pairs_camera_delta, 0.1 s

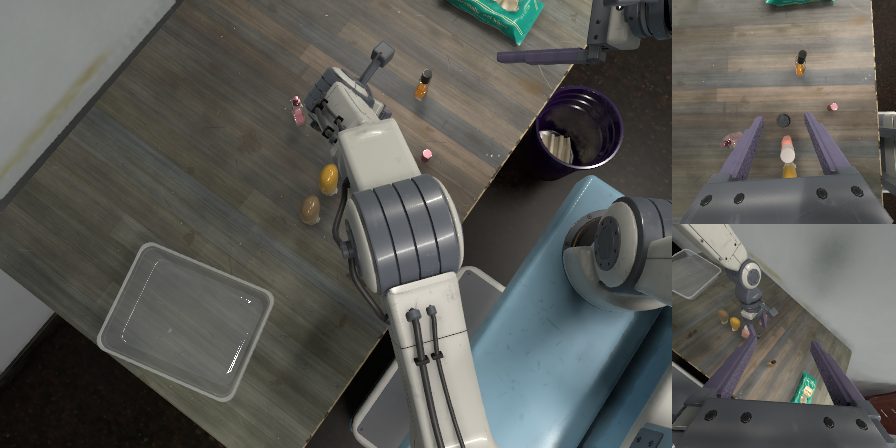R 207 -241 683, -69 -16 71, 9 -99 -13, 80. L 54 -199 982, 22 -17 96, 85 52 -10, 60. Camera 1804, 0 -19 -98

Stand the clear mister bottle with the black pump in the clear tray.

R: position x=+0 y=+0 z=+0 | L: position x=-1 y=+1 z=+7 rotation rx=+0.1 ry=+0.0 rz=-0.1
